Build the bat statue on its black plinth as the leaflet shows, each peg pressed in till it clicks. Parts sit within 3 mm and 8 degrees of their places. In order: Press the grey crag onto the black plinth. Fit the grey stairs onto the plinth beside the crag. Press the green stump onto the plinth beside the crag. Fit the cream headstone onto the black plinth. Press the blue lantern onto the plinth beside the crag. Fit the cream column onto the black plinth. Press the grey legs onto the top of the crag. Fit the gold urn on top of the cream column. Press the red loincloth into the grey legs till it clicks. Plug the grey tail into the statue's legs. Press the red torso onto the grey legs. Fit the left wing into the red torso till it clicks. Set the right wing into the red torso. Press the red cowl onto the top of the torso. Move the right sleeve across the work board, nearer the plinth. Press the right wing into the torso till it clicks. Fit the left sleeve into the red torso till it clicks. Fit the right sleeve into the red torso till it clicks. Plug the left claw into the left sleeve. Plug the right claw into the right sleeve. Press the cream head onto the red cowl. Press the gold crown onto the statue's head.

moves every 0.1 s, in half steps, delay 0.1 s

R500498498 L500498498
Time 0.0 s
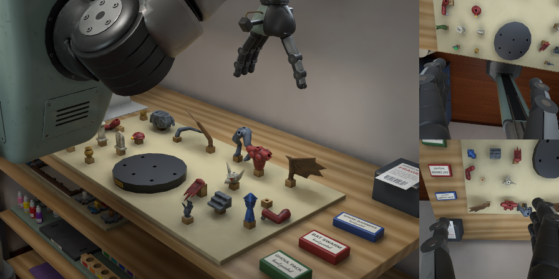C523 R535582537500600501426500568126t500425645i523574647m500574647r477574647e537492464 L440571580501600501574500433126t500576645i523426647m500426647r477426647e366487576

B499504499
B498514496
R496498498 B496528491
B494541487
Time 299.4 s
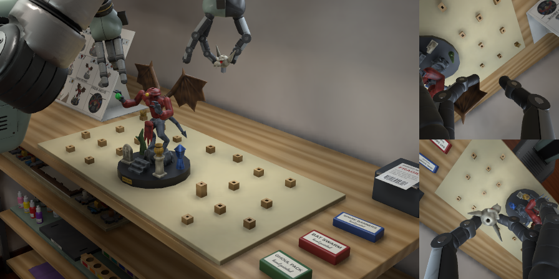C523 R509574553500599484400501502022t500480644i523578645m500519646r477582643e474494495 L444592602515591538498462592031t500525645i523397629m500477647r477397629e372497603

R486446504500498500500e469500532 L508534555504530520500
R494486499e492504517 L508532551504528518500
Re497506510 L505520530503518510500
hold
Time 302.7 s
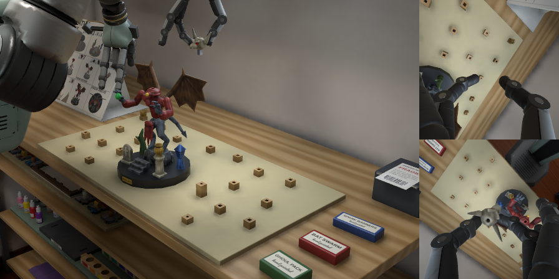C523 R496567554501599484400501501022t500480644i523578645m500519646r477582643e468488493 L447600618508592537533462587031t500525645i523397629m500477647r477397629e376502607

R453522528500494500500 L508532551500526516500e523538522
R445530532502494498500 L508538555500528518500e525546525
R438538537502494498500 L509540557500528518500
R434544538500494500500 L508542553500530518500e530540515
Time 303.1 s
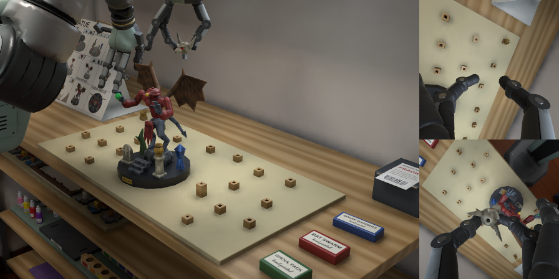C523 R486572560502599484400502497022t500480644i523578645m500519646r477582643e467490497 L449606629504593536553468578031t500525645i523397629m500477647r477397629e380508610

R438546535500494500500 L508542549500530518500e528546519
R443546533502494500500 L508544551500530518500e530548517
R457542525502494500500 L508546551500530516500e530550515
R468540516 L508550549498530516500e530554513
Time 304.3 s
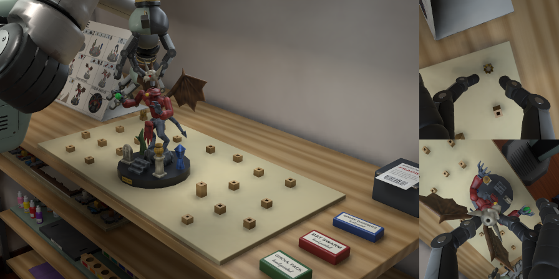C523 R468590572504599484401503490022t500480644i523578645m500519646r477582643e467499509 L453639660489594533595500532031t500525645i523397629m500477647r477397629e396540617

hold
hold
L500498496
hold
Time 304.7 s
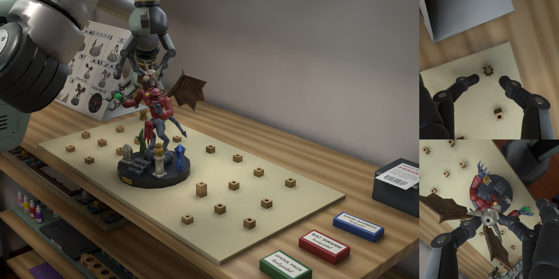C523 R468590572504599484401503490022t500480644i523578645m500519646r477582643e467499509 L452640661489594533595500532031t500525645i523397629m500477647r477397629e396540618

hold
R502498498
hold
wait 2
R498502496500498500500
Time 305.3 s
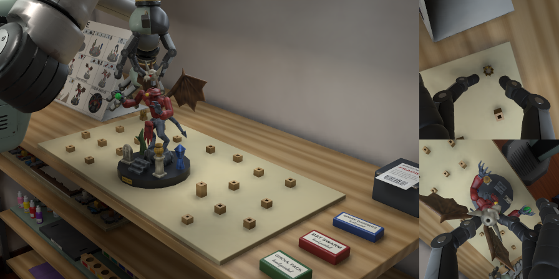C523 R468590573504599484401503490022t500480644i523578645m500519646r477582643e467499509 L452640661489594533595500532031t500525645i523397629m500477647r477397629e396540618

R498506496502496498500
R498506496
R498506496500500500500
R500506498
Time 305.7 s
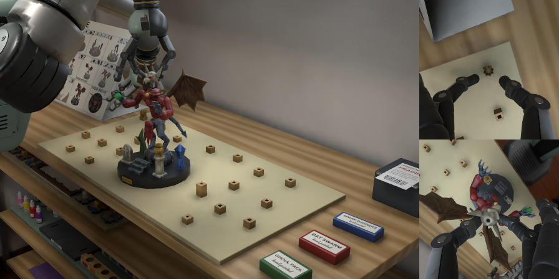C523 R468592573505599484401504488022t500480644i523578645m500519646r477582643e467499509 L452640661489594533595500532031t500525645i523397629m500477647r477397629e396540618

R500504498
R500502496
R500504496
hold
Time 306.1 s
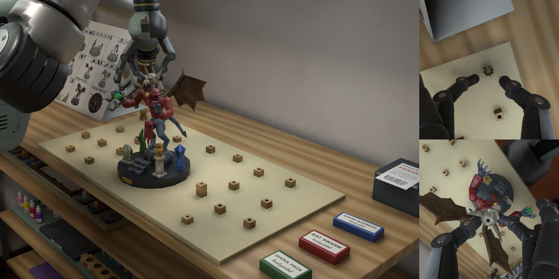C523 R468593573505599484401503489022t500480644i523578645m500519646r477582643e467500509 L452640661489594533595500532031t500525645i523397629m500477647r477397629e396540618

hold
hold
R500506496
R500512496
R500516496
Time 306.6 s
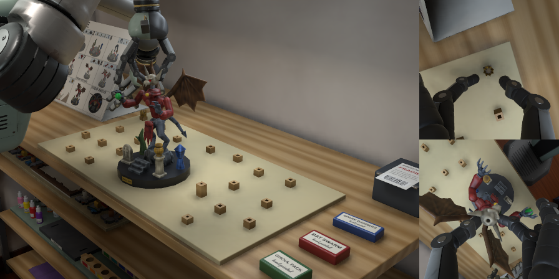C523 R468594573505599484401503489022t500480644i523578645m500519646r477582643e468500510 L452640661489594533595500532031t500525645i523397629m500477647r477397629e396540618

R499516494
R499518492
R499522492 L500498496
hold
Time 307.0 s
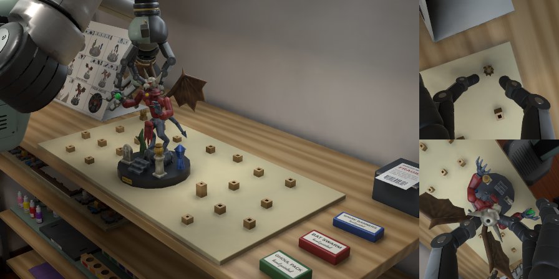C523 R468595573505599485401504489022t500480644i523578645m500519646r477582643e469501510 L452640660490594533595500532031t500525645i523397629m500477647r477397629e396540618

hold
R499512494
R499504494
R500498496
R500494496
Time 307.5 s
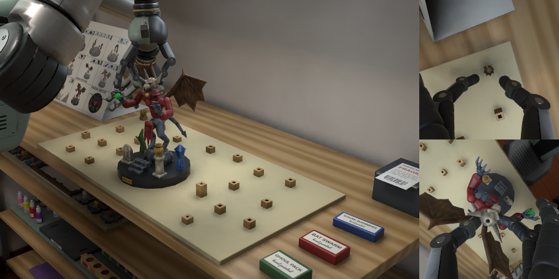C523 R468595572505599484401504489022t500479644i523578645m500519646r477582643e469501510 L452640660489594533595500532031t500525645i523397629m500477647r477397629e396540618

hold
hold
R500498496t500524489i500499500m500463480r500499500 L496510502
R500500496t500509497i500499500m500486495 L495524507
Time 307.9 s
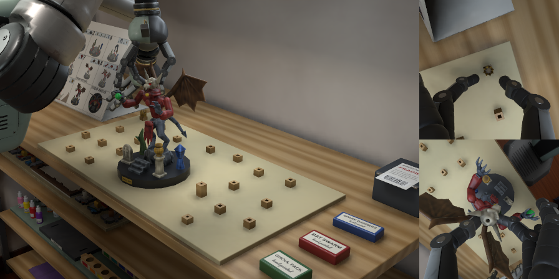C523 R468595572505599484401503489021t500479644i523578645m500519646r477582643e469501510 L452640660489594533595500532031t500525645i523397629m500477647r477397629e396540618

Rt500499500i500501500m500499500r500501500 L495528509e504534504
Ri500501500m500501500r500501500 L495524507e503538506
L496518504
Rt500500499 L498512502
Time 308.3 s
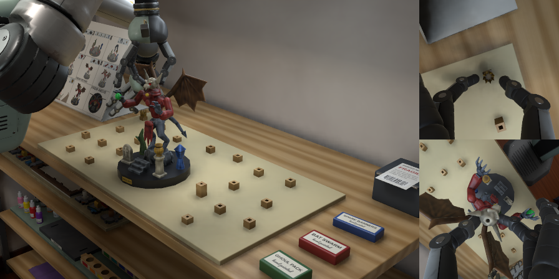C523 R468595573505599484401503489026t500477644i523579645m500521646r477583643e469501510 L452646663489594533595500532031t500525645i523397629m500477647r477397629e396546619

Rt500498500m500502500 L500506498
Rt500492500i500508496m500507500r500506496
Rt500490501i500514492m500509500r500511493
Rt500492501i500514492m500506500r500512492 Lt500499500m500502500
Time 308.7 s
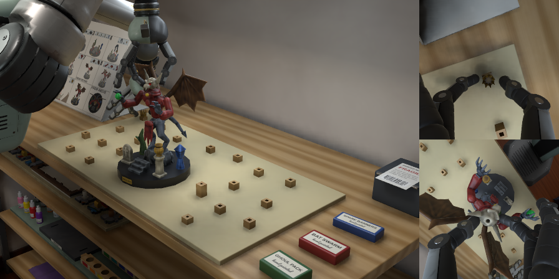C523 R468595572505599484401503489031t500475644i523580644m500523646r477583643e469501510 L452648663489594533595500532031t500525645i523397629m500477647r477397629e396547619

Rt500497501i500513491r500512491 Lt500495500m500505500
Ri500511491r500510492 Lm500505500
R500500496t500501500i500509493r500508494 Lm500505500
Lt500495500m500505500
